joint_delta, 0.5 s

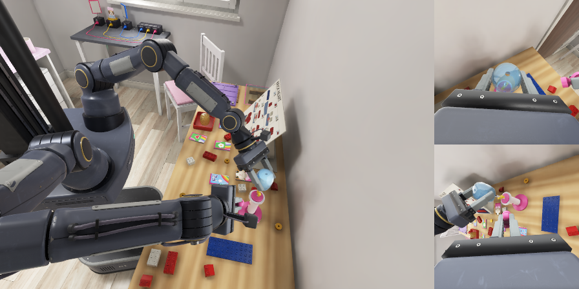R joints 83 41 74 100 -29 35 -172, 517 -365 260, 59 41 -69, -15 -79 -60, 11. L joints -36 74 -2 50 11 21 148, 634 -290 240, 44 -63 -64, -82 -58 1, 57. Torso joints 553. Base. Camera 368 -629 794, 18 67 -72, 98 -17 8

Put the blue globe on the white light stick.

R500500500500500500500489 L524548522500506452465494 B500500500
